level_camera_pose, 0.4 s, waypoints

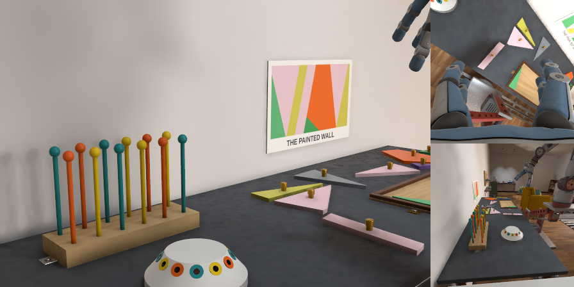R 328 -5 789, -28 89 34, 15 -31 94, 126, tips 18 -74 147, 18 74 147, -18 74 147, -18 -74 147. Base. Camera 326, 0 18 98, 100 0 0
R582499447472589534515469594126t500500500i500500500m500500500r500500500 B500500500

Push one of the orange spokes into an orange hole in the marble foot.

R582499447472589535515469594126 B579500501
